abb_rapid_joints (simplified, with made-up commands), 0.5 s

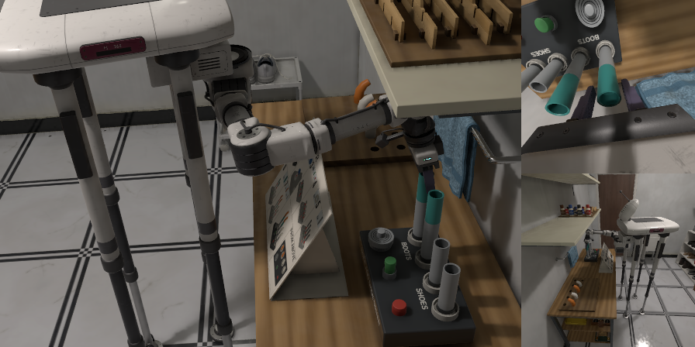R joints 98 95 -81 101 94 -85 17, 634 -376 240, 22 -4 -97, 21 98 0, 47. Torso joints 664. Base. Camera 47 -1393 1091, 15 80 -58, 97 -23 -7
MoveAbsJ [97.6,95.4,-80.9,101.2,93.6,-85.5,16.6], v10, fine, tool0;
g_MoveTo 46.8;
Set_torso [664.4];
Set_base [0.0,0.0,0.0];

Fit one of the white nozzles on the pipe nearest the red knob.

MoveAbsJ [97.2,96.8,-78.8,100.2,95.2,-87.4,16.3], v20, fine, tool0;
